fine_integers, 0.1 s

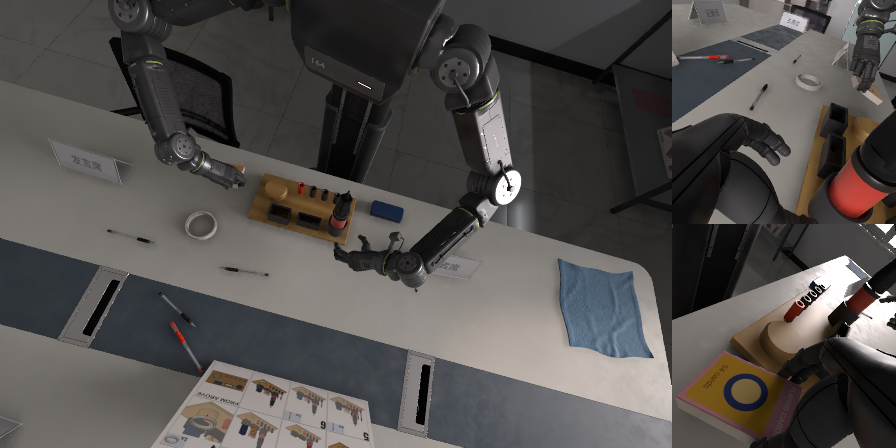R 334 -225 83, -10 -7 -99, -36 93 -3, 55, tips 13 5 105, 20 72 106, 6 72 105, -8 34 48, -18 34 43. L 347 182 116, -59 -53 -62, -74 65 15, 58, tips 13 -4 105, 20 -75 105, 5 -75 105, -8 -33 55, -18 -33 50. Base. Camera 679 180 935, -41 -6 -91, -44 89 14
33359,-22478,8294,5568,-29765,754,5463,1291,476,10480,1996,7213,10573,566,7184,10473,-811,3409,4782,-1818,3437,4317,34666,18167,11604,10011,-20143,2919,5792,1287,-407,10450,2007,-7454,10527,481,-7465,10539,-795,-3339,5515,-1809,-3293,4981,0,0,0

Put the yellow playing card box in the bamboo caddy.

32970,-18665,10003,5596,-31672,246,3991,1389,2766,10295,1883,6194,10474,519,5868,10262,-811,3507,4684,-1818,3535,4219,34704,18193,11582,10017,-20146,2916,5822,1283,-436,10452,2005,-7474,10526,478,-7484,10541,-800,-3390,5585,-1796,-3293,4986,-5,0,-1
